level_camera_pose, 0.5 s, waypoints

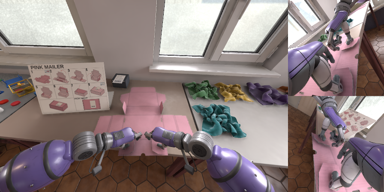R 44 493 193, -30 94 16, -83 -34 45, 24, tips 15 19 106, 17 73 107, 6 44 75, -10 40 66. L -51 493 191, 29 94 16, -82 33 -46, 23, tips 14 -20 106, 17 -72 107, 6 -44 74, -10 -40 66. Base. Head 0 43. Camera 1306, 0 68 73, 100 0 0
R511623298470594516417466545024t500500500i500500500m500500500r500500500 L487623298529594516418533454023t500500500i500500500m500500500r500500500 B500500500 E500500

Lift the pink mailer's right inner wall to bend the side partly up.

R510606301477597510411475537022t503501501r500501500 L481605300524596511412526461022t503499501m499500500r500501500
